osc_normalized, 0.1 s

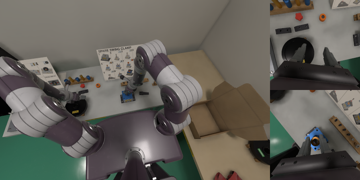R 384 -18 155, 22 36 -91, 86 -51 1, 31. L 397 338 165, 36 -14 -92, -35 -94 0, 60. Base. Camera 5 -11 884, 45 -9 -89, -20 -98 0

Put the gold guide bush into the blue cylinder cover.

[0.001, 0.000, -0.017, 0.000, 0.000, 0.000, 0.55, 0.000, 0.000, 0.000, 0.000, 0.000, 0.000, -0.28, 0.000, 0.000, 0.000]
